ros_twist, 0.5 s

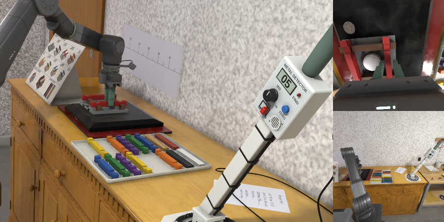R 642 269 84, 1 0 -100, 2 -100 0, 26. Base. Camera -39 -1327 559, 49 83 -27, 87 -48 10

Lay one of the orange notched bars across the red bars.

twist: {linear: {x: -0.031, y: -0.107, z: 0.104}, angular: {x: 0.00, y: 0.00, z: 0.39}}
gripper: {position: 0.026}
cmd_vel: {linear: {x: 0.000, y: 0.000}, angular: {z: 0.000}}
